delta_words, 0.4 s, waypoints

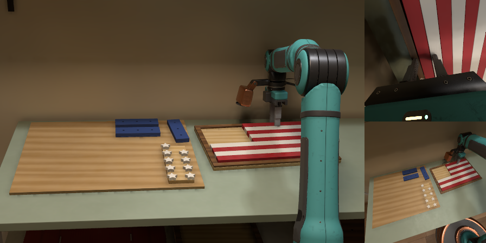R 379 784 1696, 6 99 -15, 18 -16 -97, 37. Camera 823, 2 43 90, 100 -5 0

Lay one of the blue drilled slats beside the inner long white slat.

R left 61 up 61 near 13 ccw 5 open 20
